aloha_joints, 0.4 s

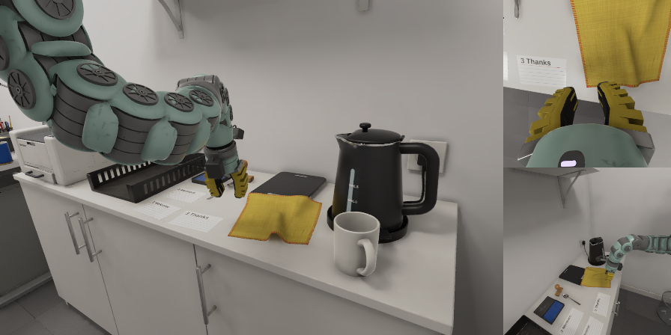R joints -8 0 27 30 55 -31 13, 560 2 111, 22 7 -97, 32 -95 1, 32. Torso joints 665. Camera 69 -407 380, 78 54 -32, 55 -83 -7
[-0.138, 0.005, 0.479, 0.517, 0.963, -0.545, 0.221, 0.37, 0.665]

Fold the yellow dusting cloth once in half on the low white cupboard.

[-0.114, 0.010, 0.479, 0.526, 0.978, -0.556, 0.228, 0.35, 0.622]
